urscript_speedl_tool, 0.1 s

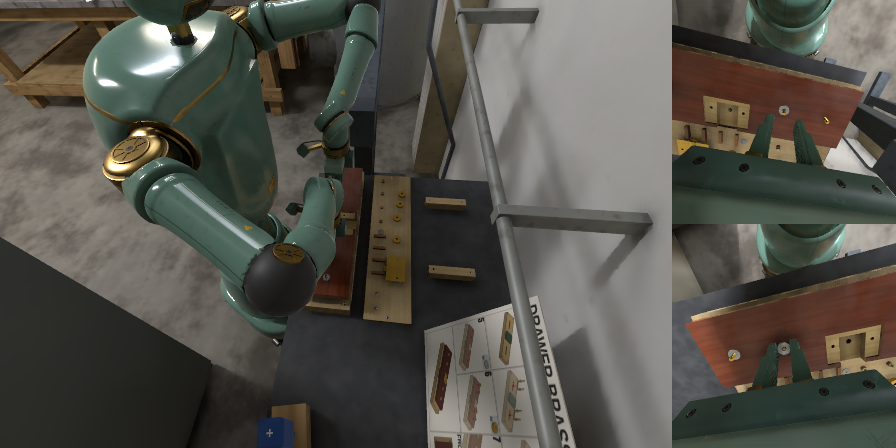R -58 716 429, 0 100 0, 13 0 99, 17. L -33 678 622, 0 100 0, 14 0 99, 28. Base. Camera 811, -5 82 57, 100 6 0

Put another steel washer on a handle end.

speedl(in_tool([-0.002, 0.000, 0.023, 0.00, 0.00, 0.00]), a=5) # right
rq_move(238) # right
speedl(in_tool([0.000, 0.000, 0.000, 0.00, 0.00, 0.00]), a=5) # left
rq_move(191) # left
set_base([0.000, 0.000, 0.00])
